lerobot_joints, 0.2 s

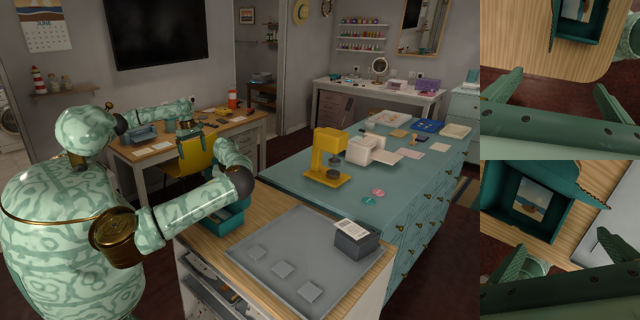R joints 110 19 -103 84 126 -88 48, 544 -54 200, 13 11 -99, 65 -76 0, 110. L joints 111 36 -97 65 144 -110 -26, 588 248 262, 1 -18 -98, -100 2 -1, 110. Torso joints 348. Base. Camera -107 -844 844, 60 67 -44, 73 -68 -3
{"right_j1.pos": 110.1, "right_j2.pos": 19.3, "right_j3.pos": -103.0, "right_j4.pos": 83.7, "right_j5.pos": 126.0, "right_j6.pos": -88.0, "right_j7.pos": 48.2, "right_grip.pos": 100, "left_j1.pos": 111.1, "left_j2.pos": 35.8, "left_j3.pos": -97.4, "left_j4.pos": 65.4, "left_j5.pos": 144.5, "left_j6.pos": -110.1, "left_j7.pos": -26.0, "left_grip.pos": 100, "t1.pos": 347.5, "forward.pos": 0.0, "left.pos": 0.0, "turn_left.pos": 0.0}

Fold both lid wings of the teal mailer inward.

{"right_j1.pos": 109.5, "right_j2.pos": 21.9, "right_j3.pos": -100.3, "right_j4.pos": 82.7, "right_j5.pos": 128.3, "right_j6.pos": -91.4, "right_j7.pos": 37.8, "right_grip.pos": 100, "left_j1.pos": 111.1, "left_j2.pos": 35.7, "left_j3.pos": -97.4, "left_j4.pos": 65.4, "left_j5.pos": 144.5, "left_j6.pos": -110.1, "left_j7.pos": -26.0, "left_grip.pos": 100, "t1.pos": 347.5, "forward.pos": 0.0, "left.pos": 0.0, "turn_left.pos": 0.0}
